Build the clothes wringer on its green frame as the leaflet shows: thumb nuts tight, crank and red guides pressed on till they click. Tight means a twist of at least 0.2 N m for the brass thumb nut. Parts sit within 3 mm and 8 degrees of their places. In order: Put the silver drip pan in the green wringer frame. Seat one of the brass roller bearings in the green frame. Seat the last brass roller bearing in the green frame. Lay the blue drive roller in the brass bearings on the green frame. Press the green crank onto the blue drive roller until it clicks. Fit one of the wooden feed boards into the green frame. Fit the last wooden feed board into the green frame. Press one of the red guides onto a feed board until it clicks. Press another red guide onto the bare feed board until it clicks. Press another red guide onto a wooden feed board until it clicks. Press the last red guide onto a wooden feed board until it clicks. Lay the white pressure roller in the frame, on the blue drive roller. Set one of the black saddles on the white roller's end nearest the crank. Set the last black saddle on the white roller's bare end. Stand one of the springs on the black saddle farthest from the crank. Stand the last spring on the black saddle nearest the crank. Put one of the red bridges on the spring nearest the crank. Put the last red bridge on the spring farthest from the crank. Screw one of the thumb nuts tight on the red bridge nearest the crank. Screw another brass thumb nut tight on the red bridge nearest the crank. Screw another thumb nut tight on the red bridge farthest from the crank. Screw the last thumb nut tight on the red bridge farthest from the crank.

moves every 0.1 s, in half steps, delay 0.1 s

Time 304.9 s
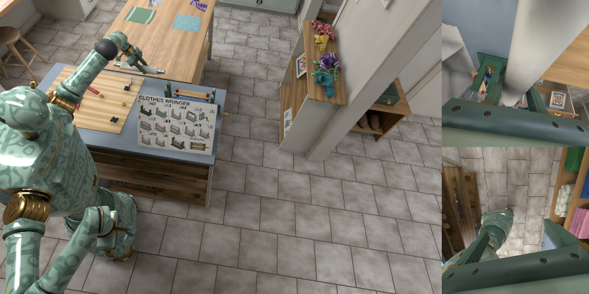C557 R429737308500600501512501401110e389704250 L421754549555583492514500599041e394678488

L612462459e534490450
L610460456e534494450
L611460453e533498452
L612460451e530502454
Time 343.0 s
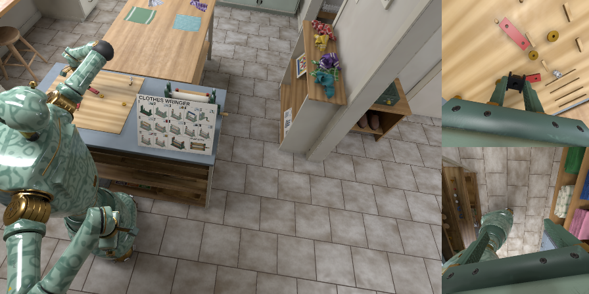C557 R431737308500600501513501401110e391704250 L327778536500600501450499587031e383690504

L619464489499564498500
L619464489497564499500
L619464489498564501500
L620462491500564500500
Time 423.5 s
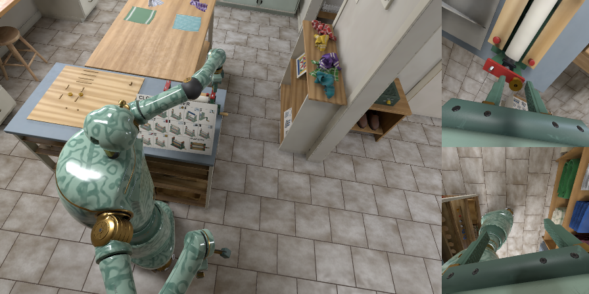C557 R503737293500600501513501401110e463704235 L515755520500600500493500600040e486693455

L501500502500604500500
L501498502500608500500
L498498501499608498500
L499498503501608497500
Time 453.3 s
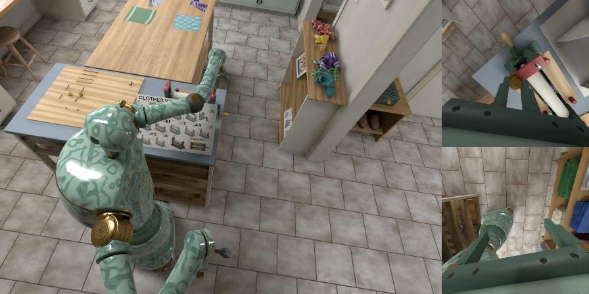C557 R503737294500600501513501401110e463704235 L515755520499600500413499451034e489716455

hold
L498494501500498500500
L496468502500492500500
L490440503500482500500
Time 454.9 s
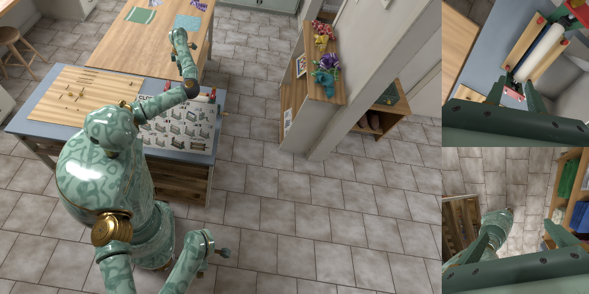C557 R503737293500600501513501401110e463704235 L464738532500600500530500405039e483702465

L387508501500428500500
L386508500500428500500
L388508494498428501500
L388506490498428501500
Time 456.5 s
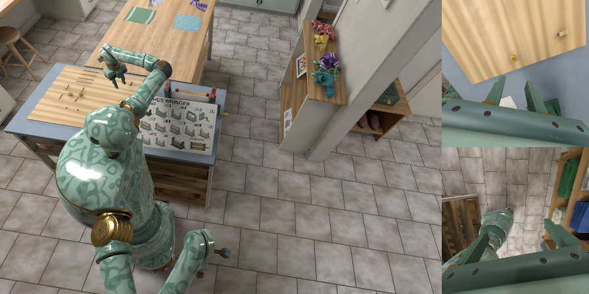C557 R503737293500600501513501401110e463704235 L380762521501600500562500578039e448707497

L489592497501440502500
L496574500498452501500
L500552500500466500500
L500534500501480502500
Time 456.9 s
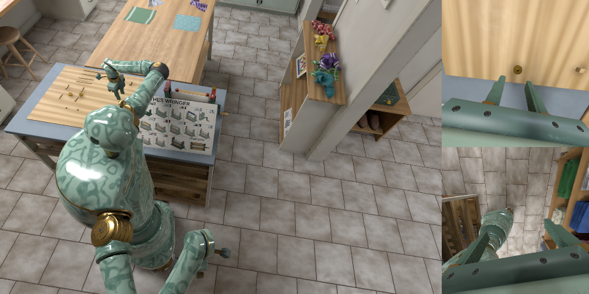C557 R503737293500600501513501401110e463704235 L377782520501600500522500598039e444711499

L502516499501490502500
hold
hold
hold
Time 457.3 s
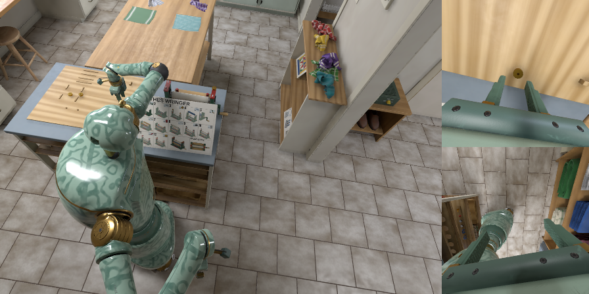C557 R503737293500600501513501401110e463704235 L377787520500600500511500599039e444712499

L498500501
Le492484502
L500502500e486466503
Le483452502
Re498496501 L501500497e480450501
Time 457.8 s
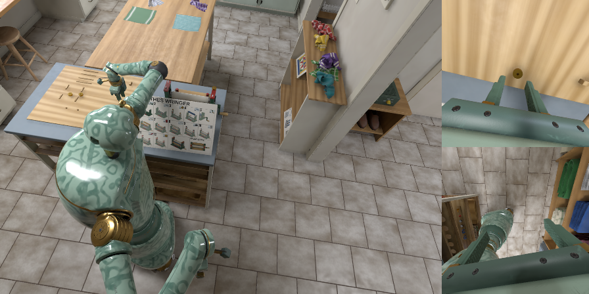C557 R503737293500600501513501401110e463704235 L377787520500600500512500599039e442709500

Le479454500
Le477458499
L500500500e471452497
L502500499497500499500e469454496
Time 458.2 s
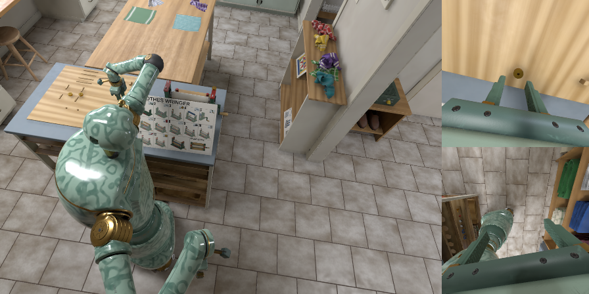C557 R503737293500600501513501401110e462703235 L377787520500600501511499599039e438699500

Le470458495
L500500500500502500500e468460495
Le465462494
Le464462492
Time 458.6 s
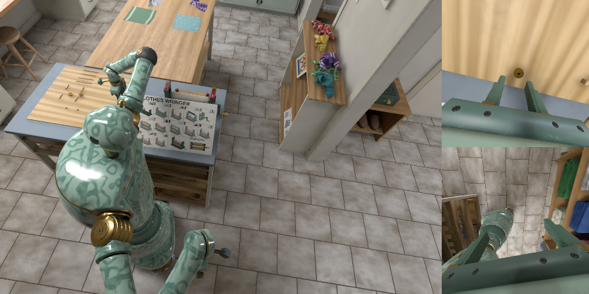C557 R503737293500600501513501401110e462703235 L377787520500600500512500599039e431689499

L500500500
Le489488497
hold
hold
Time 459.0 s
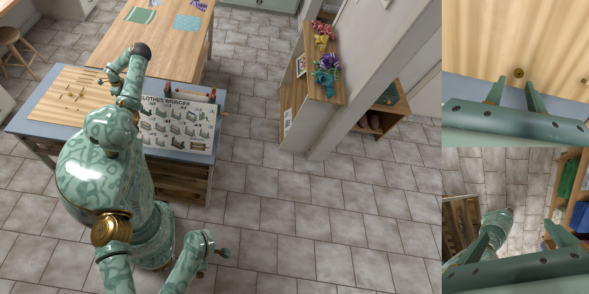C557 R503737293500600501513501401110e462703235 L377787520500600500512500599039e426684498

hold
L498510505e503516505
L496524514e499530512
L495538512e496534514
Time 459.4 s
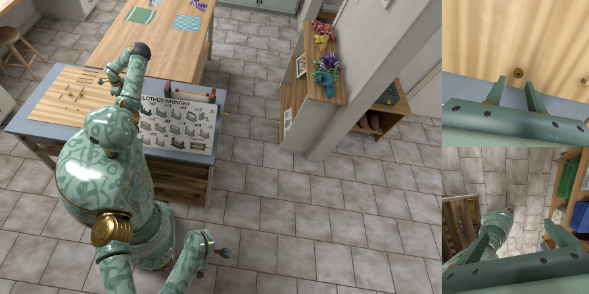C557 R503737293500600501513501401110e462703235 L377787521500600500512500599039e426685498

L497546504e489532513
L497542499e487524509
L499530498e488516507
L500518500500500500500
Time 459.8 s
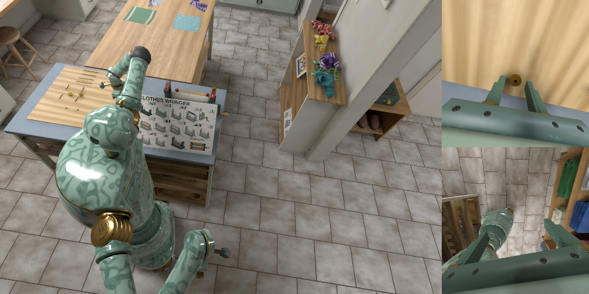C557 R503737293500600501513501401110e462703235 L377797522500600500512500599039e424692501

L500512500
hold
L500502500
hold
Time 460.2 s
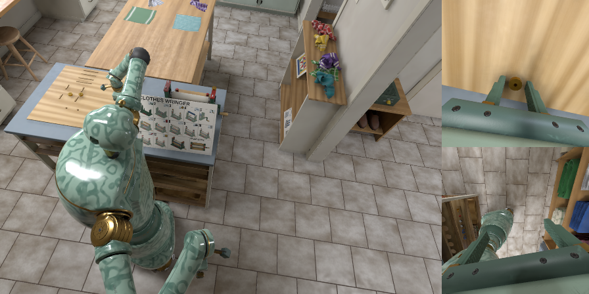C557 R503737293500600501513501401110e462703235 L377799522500600500512500599039e423693501

hold
L500498500500500500460
hold
hold
L500500500
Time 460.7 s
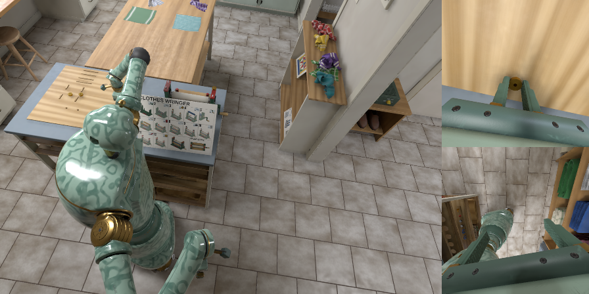C557 R503737293500600501513501401110e462703235 L377799522500600500512500599024e423693501

L500484500500502500500
L500452500500504500500
L507418501500512500500
L517392498500524500500
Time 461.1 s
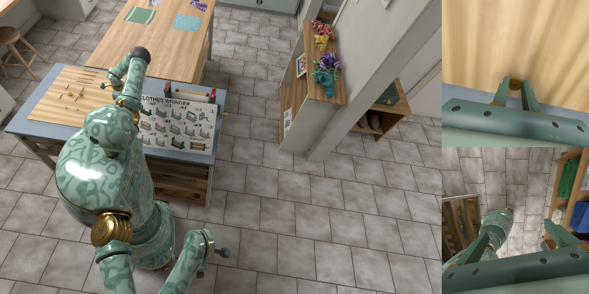C557 R503737294500600501513501401110e462703235 L377795522500600500513500599024e425691500

L532384496499534498500e551430459
L552386495499536498500e557428449
L571398493497536499500e565432440
L588410491497536499500
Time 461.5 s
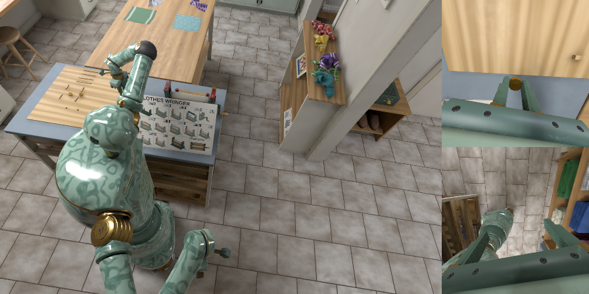C557 R503737293500600501513501401110e463703235 L386769521500600501537499593024e440673488

L601426489499536498500
L609438487499536498500
L616448488499538498500
L620458488499538498500e560476422
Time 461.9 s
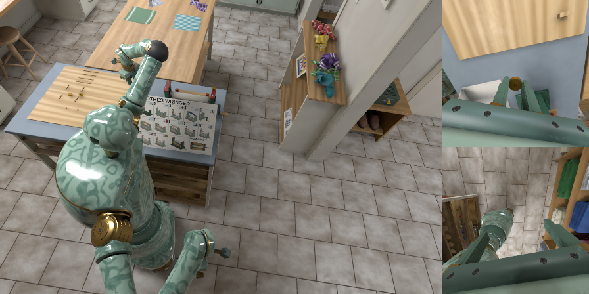C557 R503737293500600501513501401110e463703235 L407754519500600500560500580024e455665472

L623468488499536498500e552482424
L625474487499536498500e547488427
L625480487499536498500e541494433
L628484488499536498500e538500439
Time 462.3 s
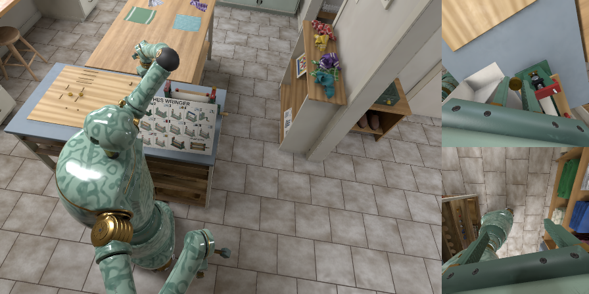C557 R503737293500600501513501401110e463703235 L430748516500600500577500564024e464662460

L628488488499538498500e532504446
L628490488499538498500e528506451
L628490488499536498500e524508460
L629492487499536498500e521510468
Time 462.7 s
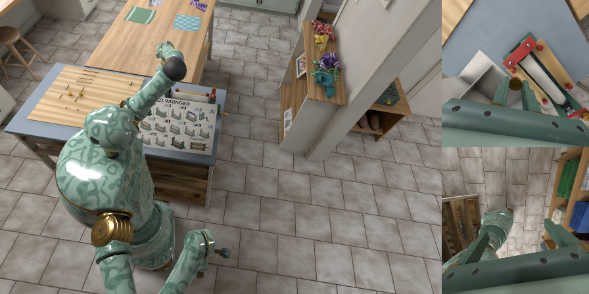C557 R503737293500600501513501401110e463703235 L457745513499600500591501541024e471663448

L629494487501536497500e521514475
L629494487501536497500e520518482
L630496489499536498500e519522492
L630500489499538498500e520528503
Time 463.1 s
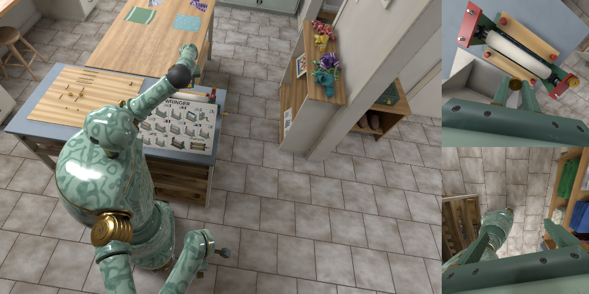C557 R503737293500600501513501401110e462703235 L484744510499600500599501516024e476666442

L619506489500534496500e519530510
L597514491500528496500e517530511
L569518493499520498500
L541520496499512498500
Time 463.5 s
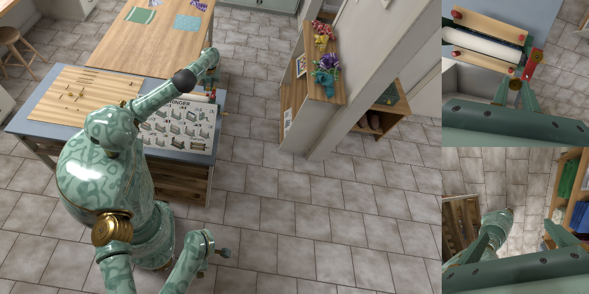C557 R503737293500600501513501401110e462703235 L510745507500600499599500490024e481674444

L520518499501506497500
hold
hold
hold
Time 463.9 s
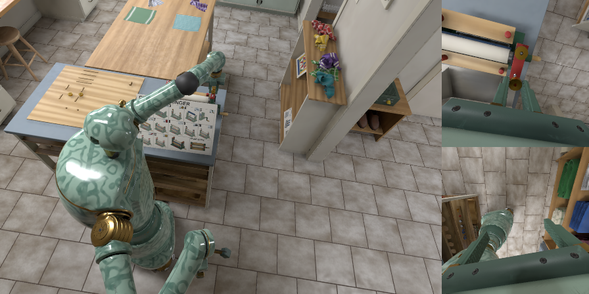C557 R503737293500600501513501401110e462703235 L514749507500600500599500486024e482676444

hold
L499504503
L499508503
L498508501
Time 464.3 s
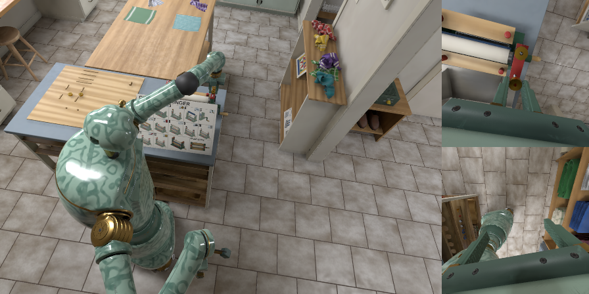C557 R503737293500600501513501401110e462703235 L514749507500600500599500486024e482676445

L497506499
hold
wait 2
L500500500
L500502500498500501500
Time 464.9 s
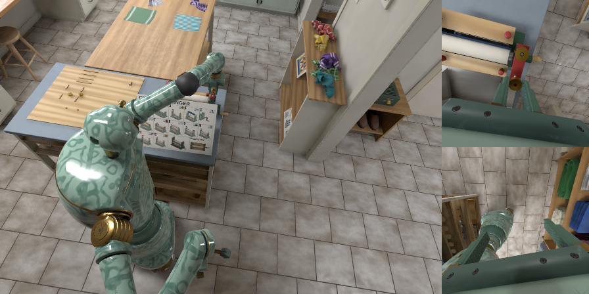C557 R503737293500600501513501401110e462703235 L514750507500600500599500486024e483677445

L498504501
L498508501
L500510500
L500510500
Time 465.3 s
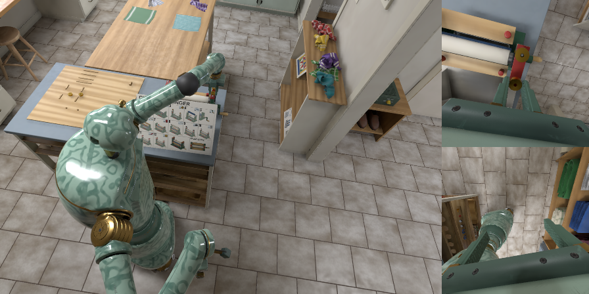C557 R503737293500600501513501401110e462703235 L514752507500600499599500486024e483678445

L500508500
L500510500
L500510500
L500510500
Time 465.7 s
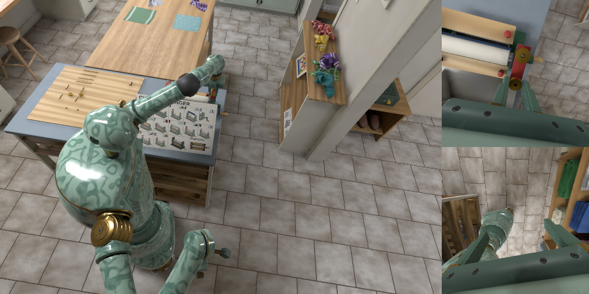C557 R503737293500600501513501401110e462703235 L514754507500600499599500486024e484679445

L500514500
L501500502
hold
hold
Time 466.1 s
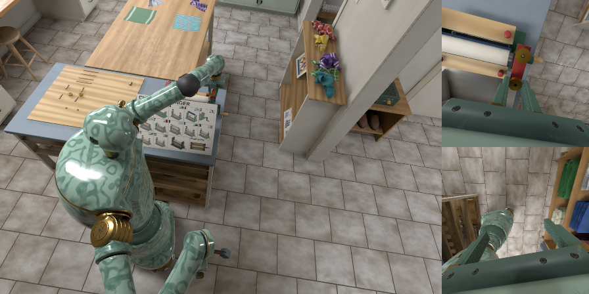C557 R503738293500600501513501401110e462703235 L514754507500600498599500486024e484679445

hold
hold
L500500500500510500500
L500500500500548500500
L500500500499586498500
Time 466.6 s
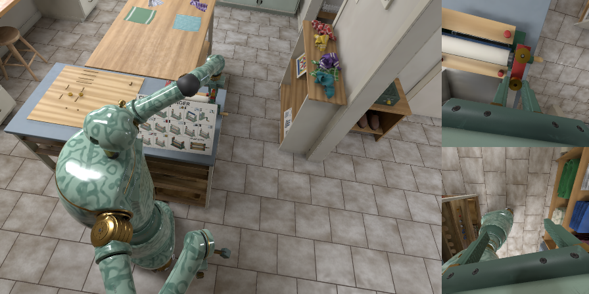C557 R503737293500600501513501401110e462703235 L514754507500600499599500483024e484679445

L500500500499602498500
L500500500499606498500
L501500502499606498500
L501500502499606498500
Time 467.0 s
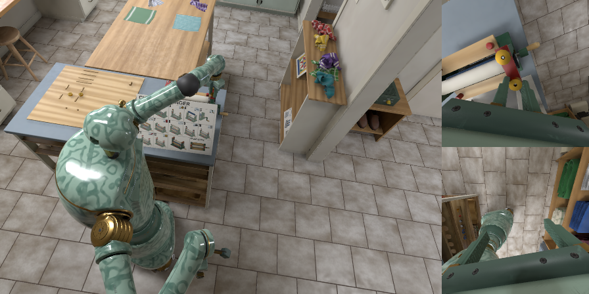C557 R503737293500600501513501401110e462703235 L514754507499600499557500418024e483679446

L501500502499606498500
L501500502498606496500
L501500502498606496500
L501500502498606496500
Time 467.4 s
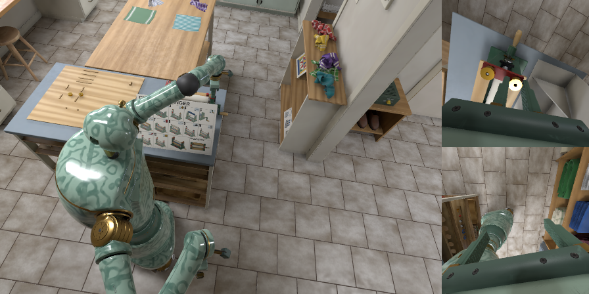C557 R503737293500600501513501401110e462703235 L514754507499600499493499400024e483678446

L501500502499606498500
L501500502499606498500
L501500502499606498500
L501500502498606496500
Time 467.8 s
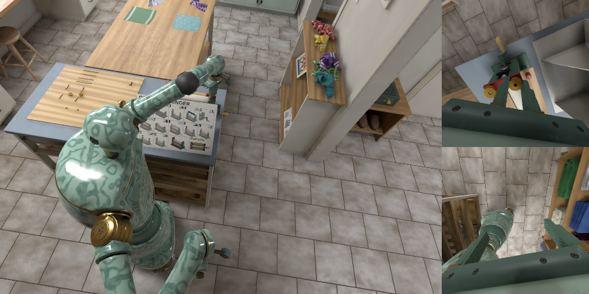C557 R503737293500600501513501401110e462703235 L514754507500600499425499434024e482677446

L500500500498606496500
L500500500501606497500
L502500499501606497500
L502500499498598496500
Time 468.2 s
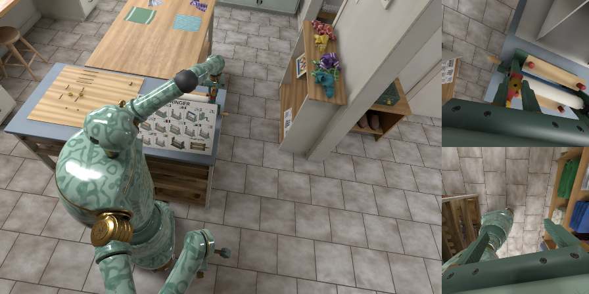C557 R503737293500600501513501401110e462703235 L514754507500600499400500506024e481676447

L502500499498560496500
hold
hold
L502500499499492498515e494494506
